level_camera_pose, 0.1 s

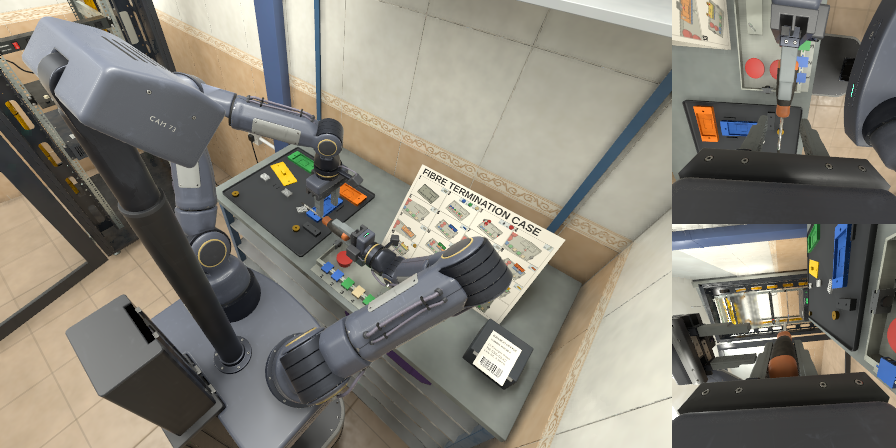R 20 731 615, -71 4 70, 2 100 -3, 29. L -9 668 640, -1 100 0, -69 -1 -72, 46. Base. Camera 902, 2 76 65, 100 -2 0
R505683404429504570502600497029 L498667410499600500431499428046 B500500500

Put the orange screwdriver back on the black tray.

R505683404429504570502600497000 L498670410500600500430500428046
